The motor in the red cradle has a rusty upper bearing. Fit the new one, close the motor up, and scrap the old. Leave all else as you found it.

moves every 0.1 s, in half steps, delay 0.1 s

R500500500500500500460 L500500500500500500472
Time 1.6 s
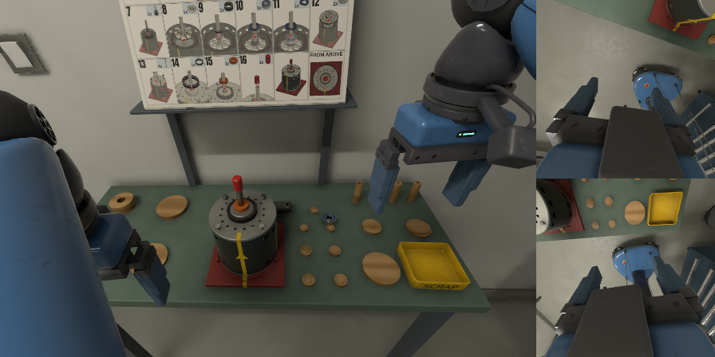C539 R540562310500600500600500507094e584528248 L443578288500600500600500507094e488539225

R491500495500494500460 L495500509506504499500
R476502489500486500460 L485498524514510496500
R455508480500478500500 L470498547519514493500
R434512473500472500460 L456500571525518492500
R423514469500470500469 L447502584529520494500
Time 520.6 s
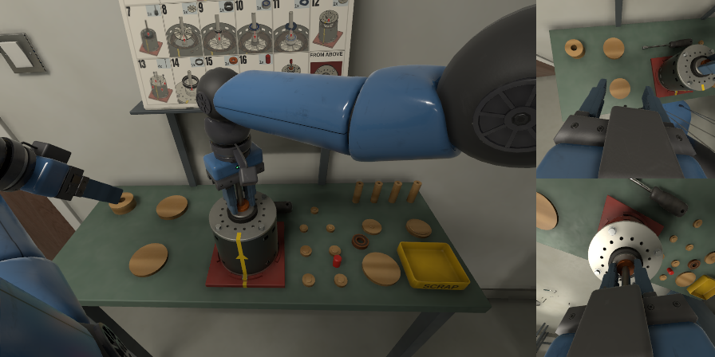C539 R475592341500600500584500554030e534516290 L414574335520582554594500466066e463541253

hold
hold
R500498500
R500500498500500500516
hold
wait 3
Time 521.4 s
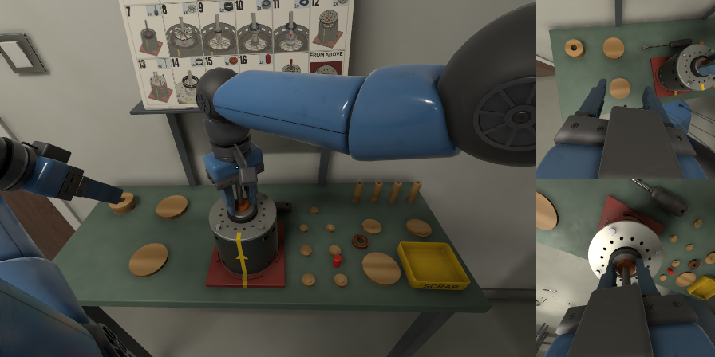C539 R475592341500600500584500554045e534516290 L414574335520582554594500466066e463541253

hold
hold
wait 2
R502478500500500500488
R502456498
R510448486500506500500
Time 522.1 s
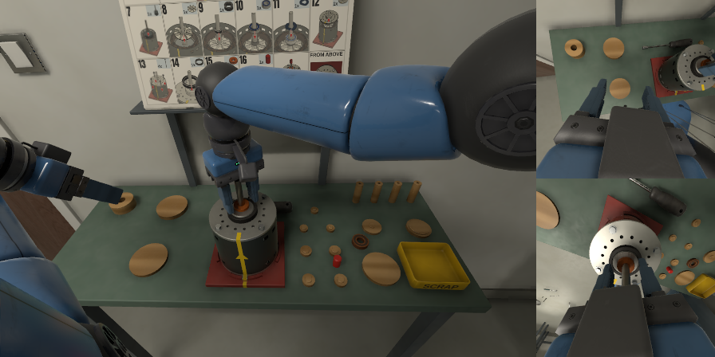C539 R475589341500600500584500554046e535517289 L414574335520582554594500466066e463541253

R524450472500514500500
R545468459500520500500
R566492450500524500500
R583520458500526500500
R591540471498526498500
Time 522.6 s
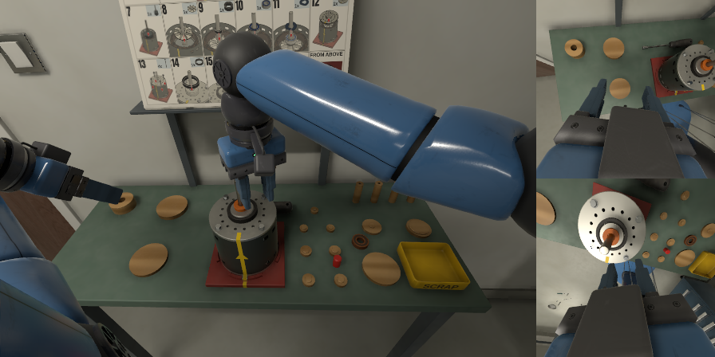C539 R487581331499600501592500540034e545528280 L414574335520582554594500466066e463541253

R593552487498526498500
R591558497500526500500
R586562506500524500500
R584564508500524498500
R578568509500524498500
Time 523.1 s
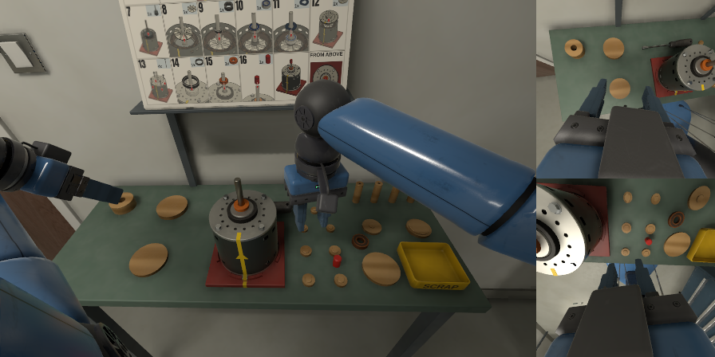C539 R512596330500600500599500516034e563537270 L414574335520582554594500466066e463541253

R572574506500524500500
R553580501500520500500
R534582497502516500500
R518566499502510500500
R506544499
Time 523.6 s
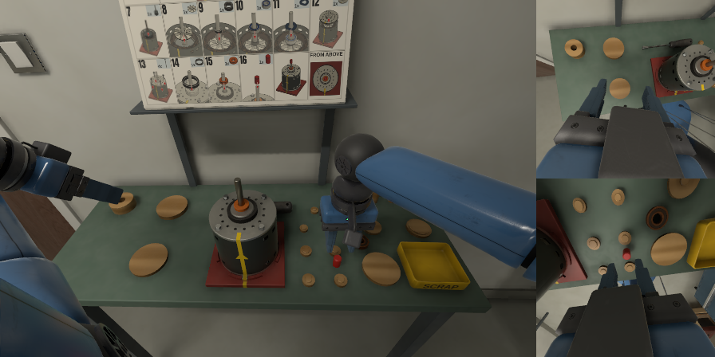C539 R526616331500600500600500498034e570540266 L414574335520582554594500466066e463541253

R500522500
hold
hold
hold
hold
hold
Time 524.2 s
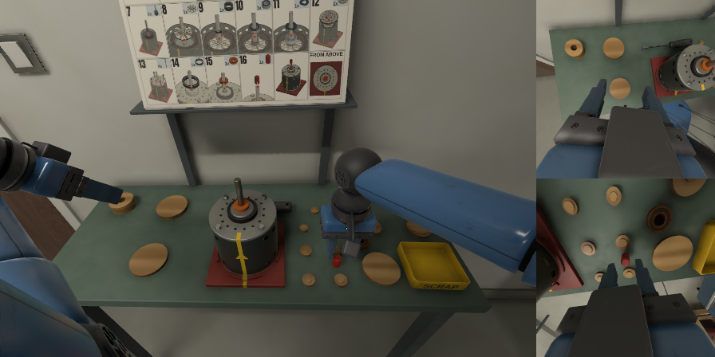C539 R527622331500600500600500497034e570539267 L414574335520582554594500466066e463541253

hold
hold
hold
R498500500
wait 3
R500514500
R500530500
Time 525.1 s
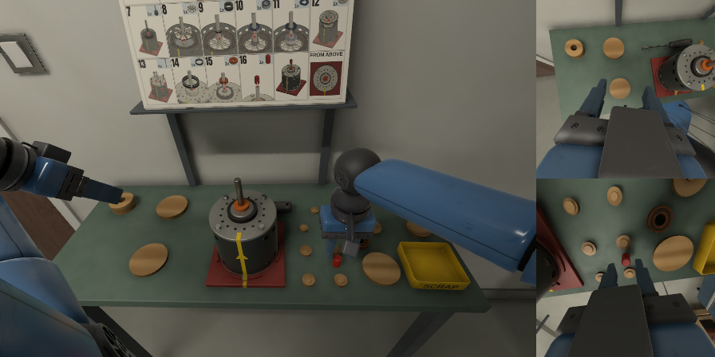C539 R527622331500600500600500497034e570539267 L414574335520582554594500466066e463541253

R500532500
R500528502
R500526500
R500522500
R500512500
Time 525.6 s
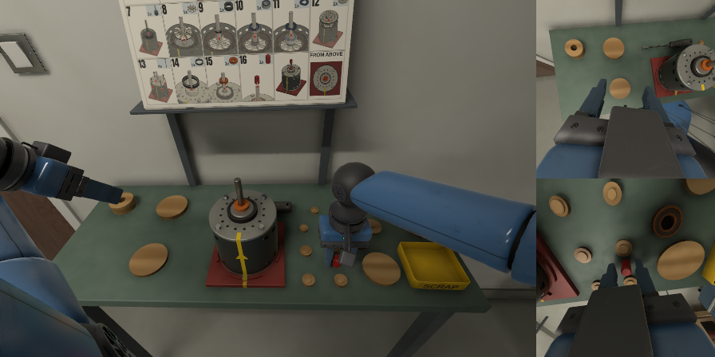C539 R527631331500600500600500497034e567538271 L414574335520582554594500466066e463541253

hold
hold
R500498500500500500466
hold
hold
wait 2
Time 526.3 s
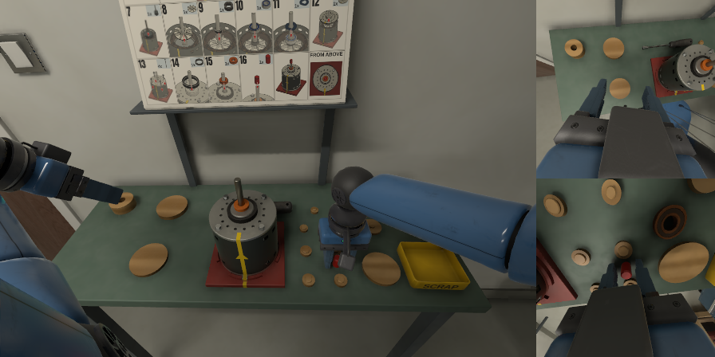C539 R527632331500600500600500497034e567538271 L414574335520582554594500466066e463541253

hold
hold
hold
R500486500
R500472500
R500466498
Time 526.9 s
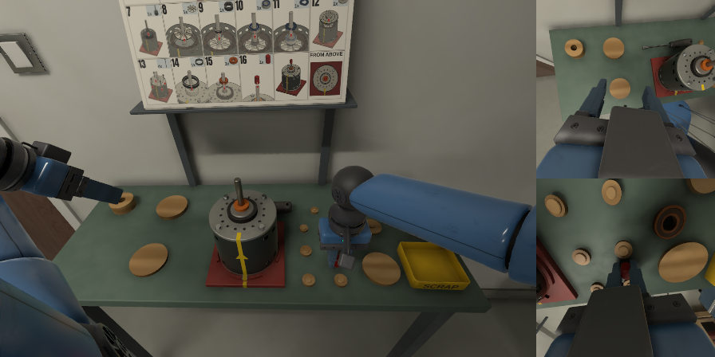C539 R527631331500600500600500497017e567538271 L414574335520582554594500466066e463541253

R500468498
R502482500
R500494500
hold
hold
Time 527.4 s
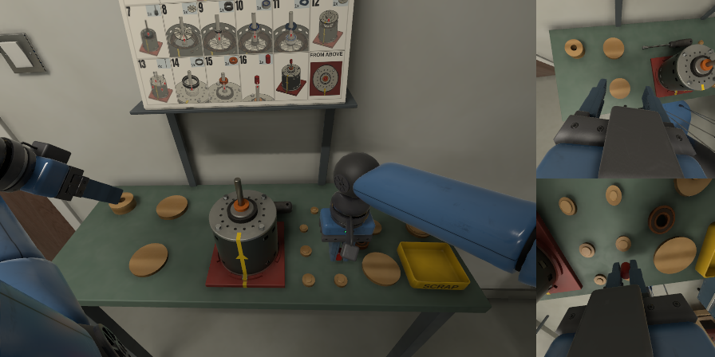C539 R527625331500600500600500497017e569539268 L414574335520582554594500466066e463541253

hold
R492480503500494500500
R480456505500486500500
R469434506500482500500
R459416508500480500500
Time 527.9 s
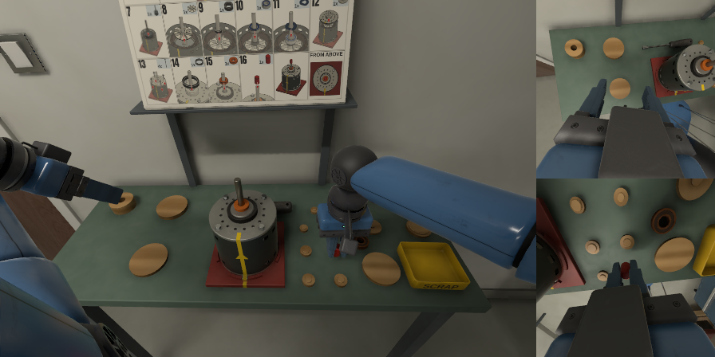C539 R525620331500600500600500502017e569539268 L414574335520582554594500466066e463541253

R453410509500480500500
R451410509500480500500
R449410507498480498500
R447412508498482498500
R443416510500482500500
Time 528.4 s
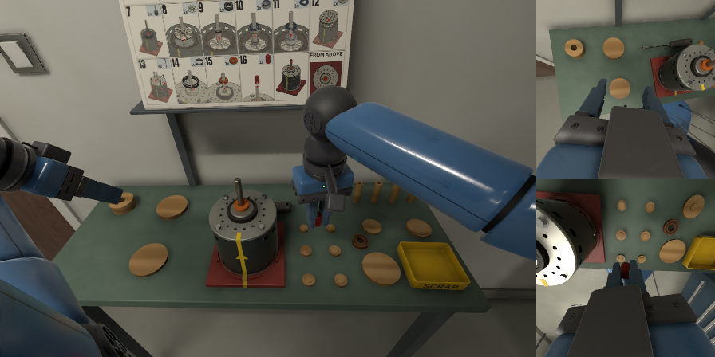C539 R512595334500600500598500521017e563537272 L414574335520582554594500466066e463541253

R437416511500482500500
R433420512498482500500
R429426512498480500500
R423434515500480500500
R420444517500480500500
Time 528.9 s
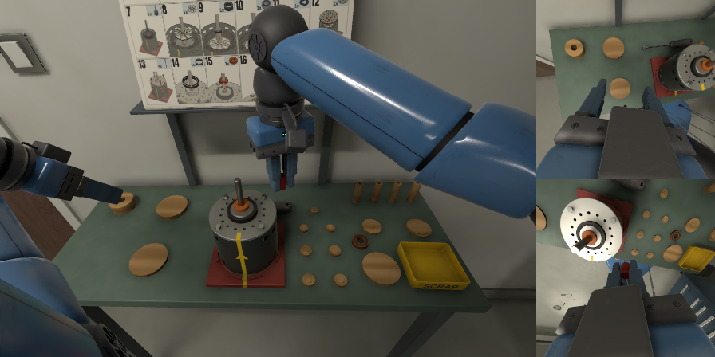C539 R496575336500600500593500536017e549529281 L414574335520582554594500466066e463541253

R424466517500480502500
R435490515500482502500
R461514512500488500500
R483526506500494502500
R496520501502496502500
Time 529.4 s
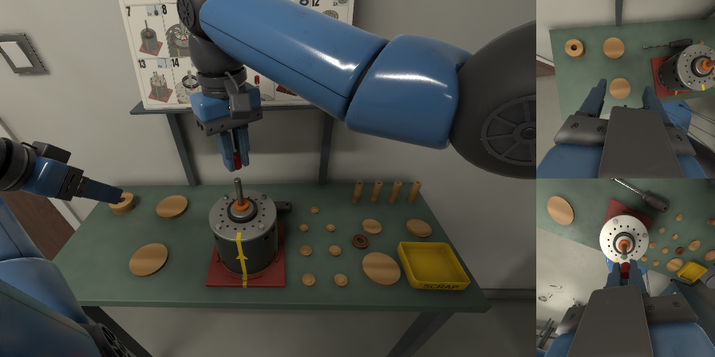C539 R476566341500600500585500553017e535517289 L414574335520582554594500466066e463541253

hold
hold
R500500500
hold
hold
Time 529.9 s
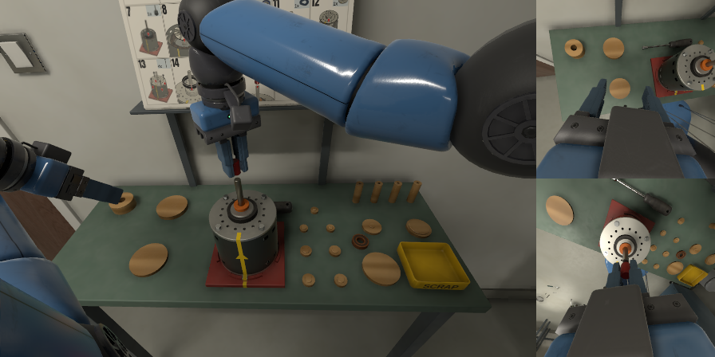C539 R475569341500600500584500555017e536518289 L414574335520582554594500466066e463541253

hold
hold
R502510502
R502518502
R500518502
R500514502
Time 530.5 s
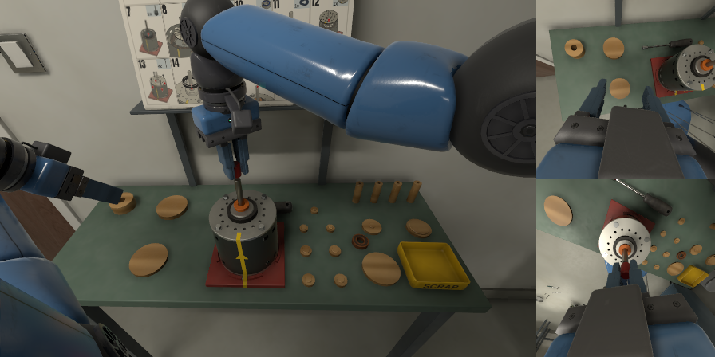C539 R475571341500600500584500555017e536518289 L414574335520582554594500466066e463541253

R500512500
R500512500
hold
hold
R500502502
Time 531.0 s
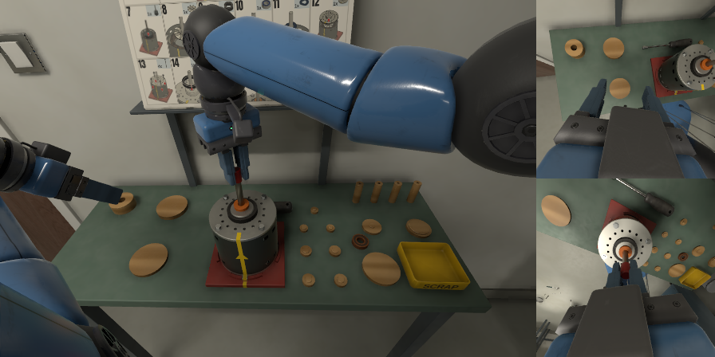C539 R475574341500600500584500555017e536518289 L414574335520582554594500466066e463541253

hold
hold
R500512500
R500524502
R500524502
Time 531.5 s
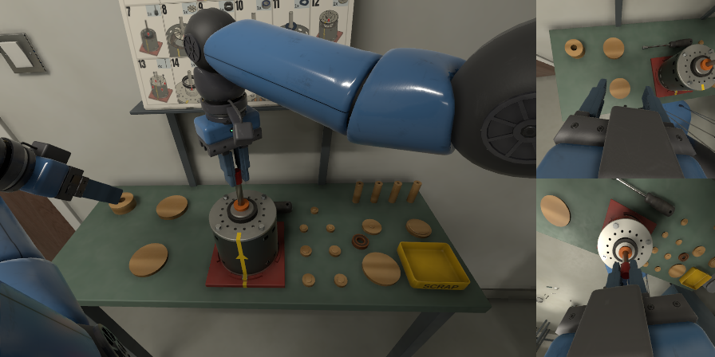C539 R475576341500600500584500555017e536518289 L414574335520582554594500466066e463541253

R500518502
R500516502
R502520502
R502520502
hold
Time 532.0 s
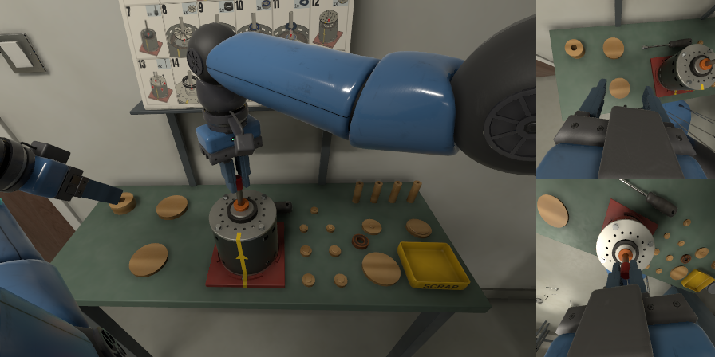C539 R475579341500600500584500555017e535517289 L414574335520582554594500466066e463541253

hold
R502512502
R502504502
R502500502
R502498502
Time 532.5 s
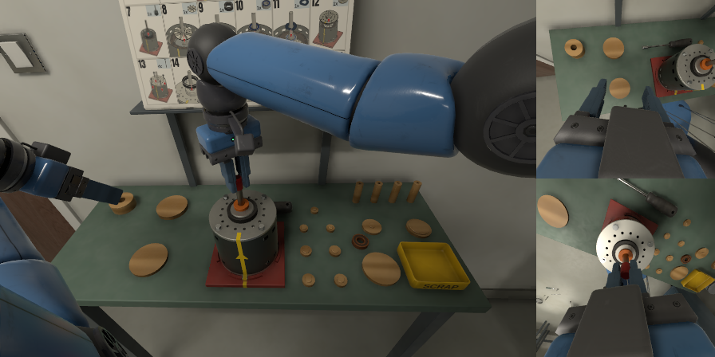C539 R475579341500600500584500555017e536518289 L414574335520582554594500466066e463541253

hold
hold
hold
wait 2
R500500502500500498517
hold
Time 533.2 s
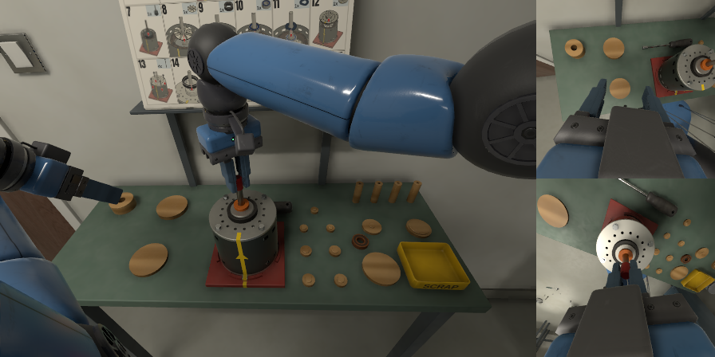C539 R475579341500600500584500555017e536518289 L414574335520582554594500466066e463541253

R500500502500500500500
hold
hold
R502500498
hold
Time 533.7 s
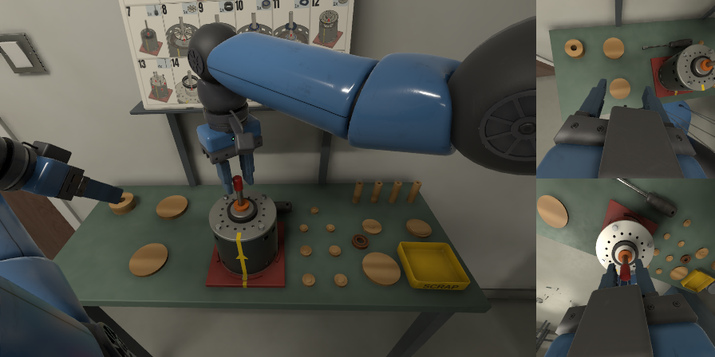C539 R475579342500600500584500555034e536517289 L414574335520582554594500466066e463541253

hold
hold
R500480500
R502458500500502500520
R508448501500504500500
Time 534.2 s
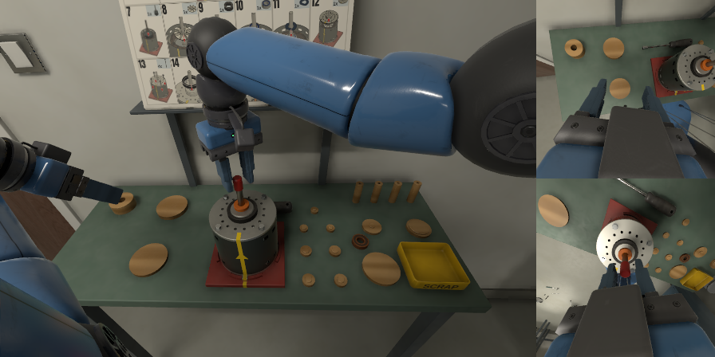C539 R475576342500600500584500554034e536518289 L414574335520582554594500466066e463541253

R520452501500506500500
R546472499500510500500
R573498500500514500500
R589522502500514498500
R595538503500514498500 L502498500
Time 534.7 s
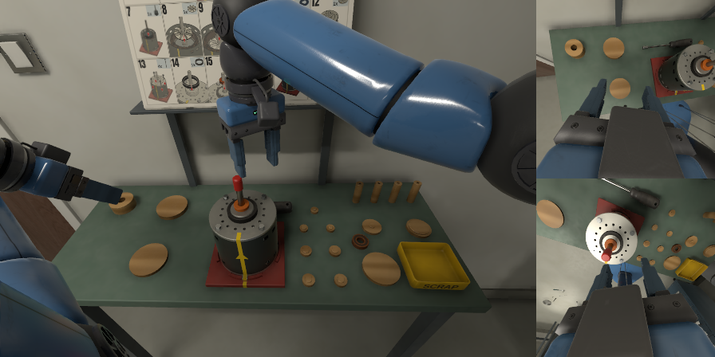C539 R488569342499600500589500546054e542523287 L414574335520582554594500466066e463541253

R593552501500516500500
R587558502500514500500
R583562502500512500500
R579564503500514500500
R579568503500514498500
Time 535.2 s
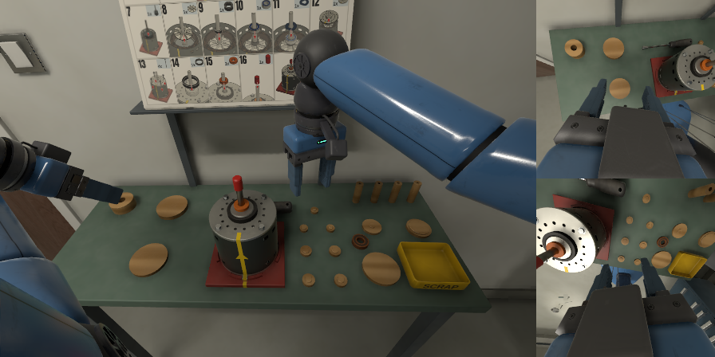C539 R513584343499600500594501534054e559533279 L414574335520582554594500466066e463541253

R577570503500512498500
R575572503500512500500
R571574504500512500500
R567576505500512500500
R564578507502512500500
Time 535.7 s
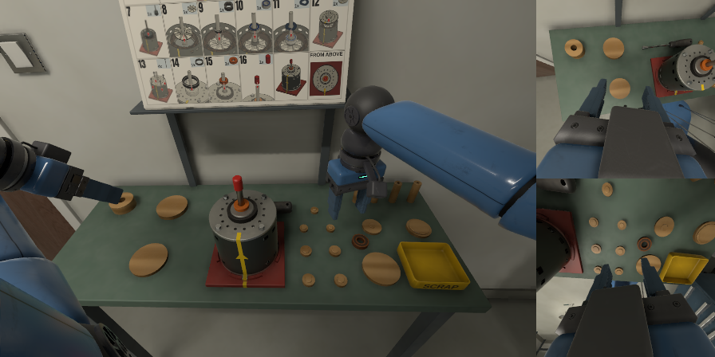C539 R533605344500600499597500522054e569538274 L414574335520582554594500466066e463541253

R553580507502512500500
R541578504500510500500
R523562503
R508542501502502498500
R502520500
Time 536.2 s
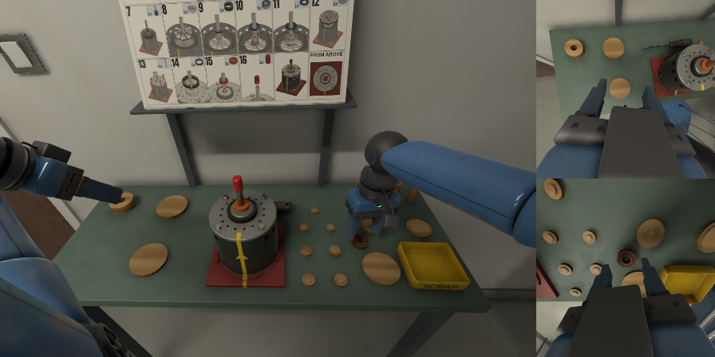C539 R544625345500600499599501514054e572537275 L414574335520582554594500466066e463541253

hold
hold
hold
R500500500
hold
hold
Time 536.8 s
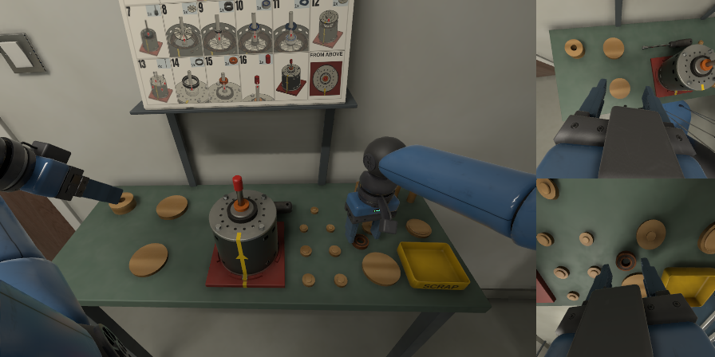C539 R544626345500600500599500514054e571537276 L414574335520582554594500466066e463541253

R500512500
R502524500
R502526500
R502522500
R500512500
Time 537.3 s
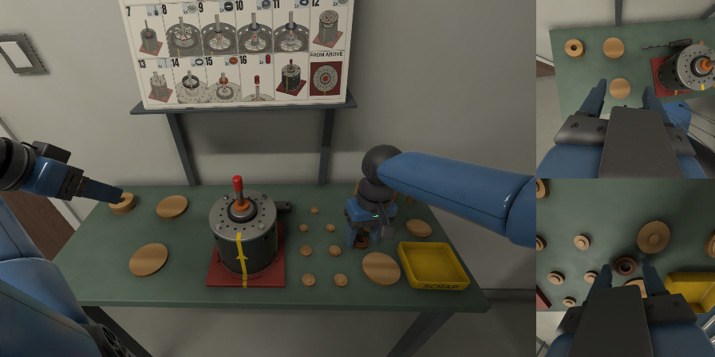C539 R545631345500600500599500514054e571536278 L414574335520582554594500466066e463541253

hold
R500500500
R500500500500500502460
R500500500500500502460
R502500500500500500460
hold
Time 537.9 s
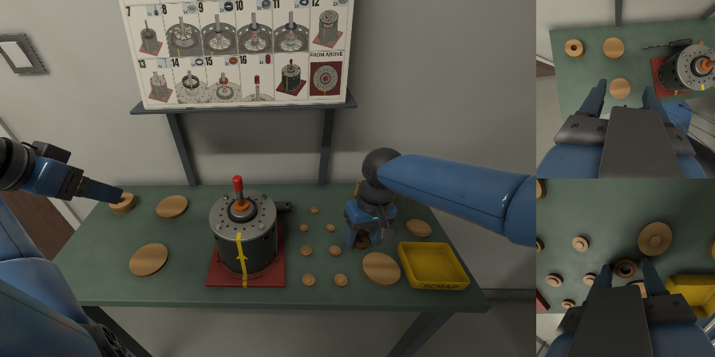C539 R545632345500600500599500514054e571536279 L414574335520582554594500466066e463541253

R500498500
hold
R500500498500500500460
hold
hold
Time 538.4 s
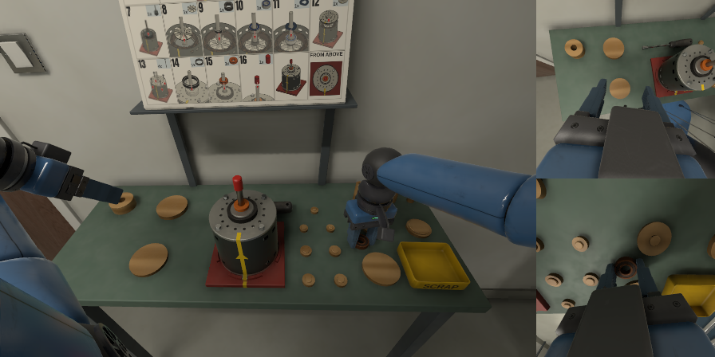C539 R545632345500600500599500514039e571536279 L414574335520582554594500466066e463541253

R500500500
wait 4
R500486500
R500472500
R500460500
R500454500
R500458500
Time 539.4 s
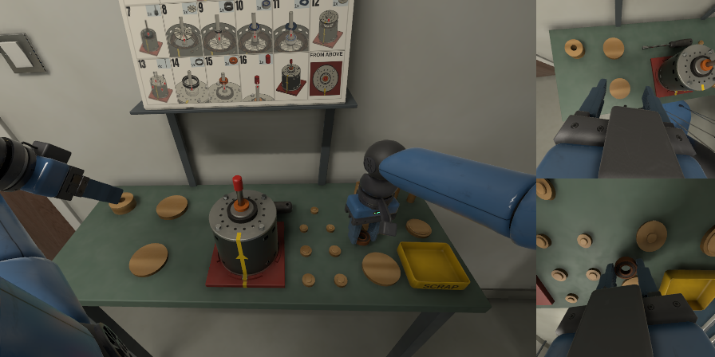C539 R545628345500600500599500514038e572537276 L414574335520582554594500466066e463541253

R500468500
R500482500
R500494500
hold
hold
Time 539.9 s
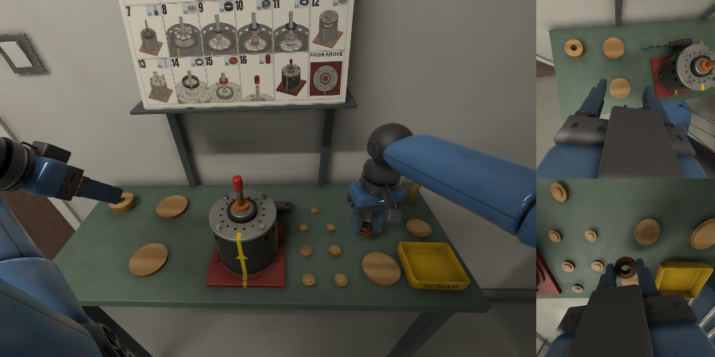C539 R545620345500600500599500514038e573538274 L414574335520582554594500466066e463541253

hold
R515500492500504500500
R532500481500508500500
R550500471500510500500
R565500462500510500500
R574500455500510500500
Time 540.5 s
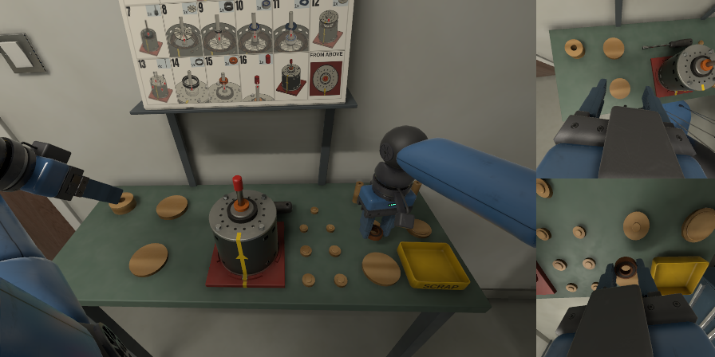C539 R551620341500600500600500509038e576540268 L414574335520582554594500466066e463541253

R576500455500510498500
R575502457500512498500
R569502460500512500500
R554500468500510500500
R537500479500508498500
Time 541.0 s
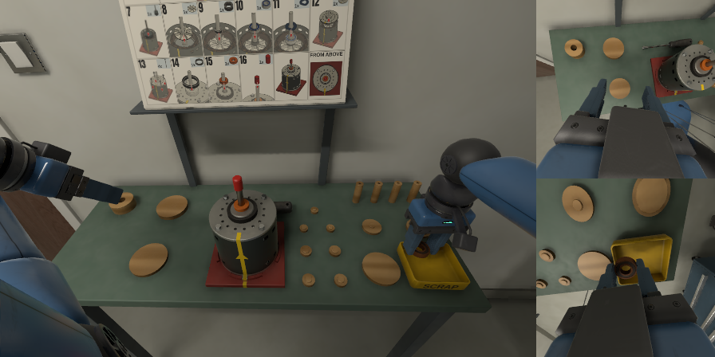C539 R572620329499600500600501498038e582542252 L414574335520582554594500466066e463541253

R519500489
hold
hold
hold
hold
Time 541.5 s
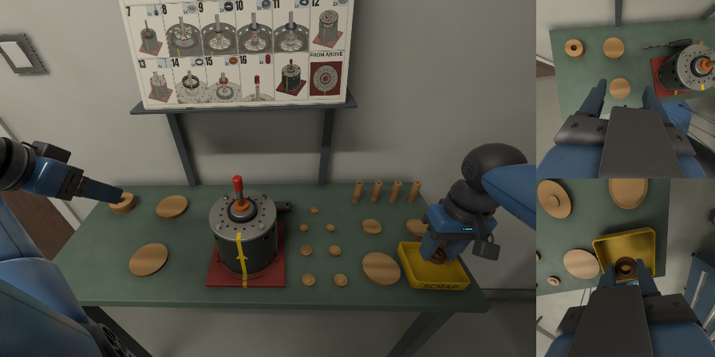C539 R577620327500600500600500495038e583542249 L414574335520582554594500466066e463541253

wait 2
R502514500
R502532500
R500540500
R500540500
R500532498
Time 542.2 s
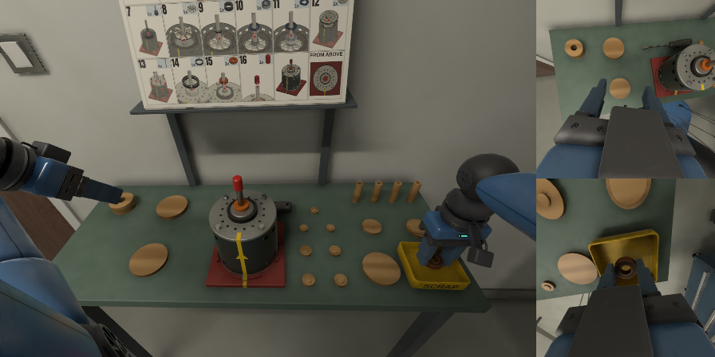C539 R577625327500600500600500495038e582542251 L414574335520582554594500466066e463541253

R500522498
R500512500
hold
hold
hold
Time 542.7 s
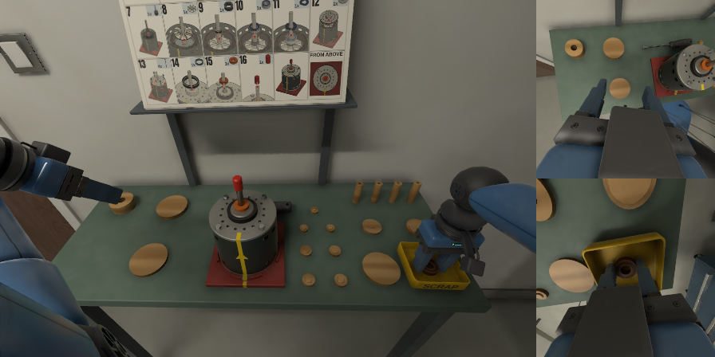C539 R577631327500600500600500495038e582542253 L414574335520582554594500466066e463541253

R500502500
R500500500500500500515
R500500500500500500512
hold
hold
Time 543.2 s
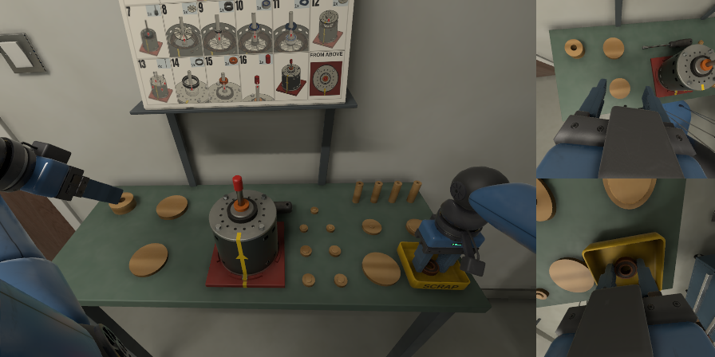C539 R577631327500600500600500495047e582542253 L414574335520582554594500466066e463541253

hold
hold
hold
hold
R500482500
R500464500
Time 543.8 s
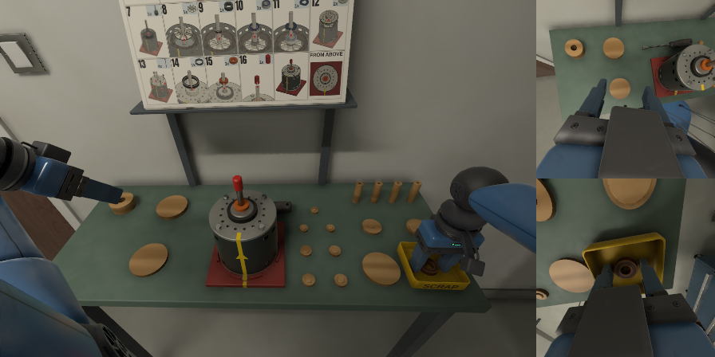C539 R577631327500600500600500495050e582542253 L414574335520582554594500466066e463541253

R500448498
R500438498
R500426500
R500420500
R500418500
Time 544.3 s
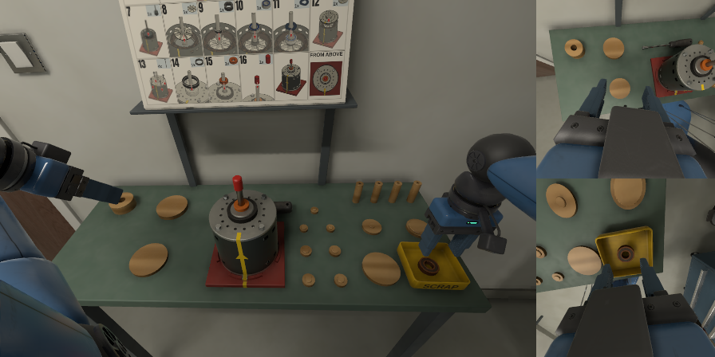C539 R577616327500600500600500495050e583542248 L414574335520582554594500466066e463541253

R500418500
R500434500
R500456500
R500478500
hold
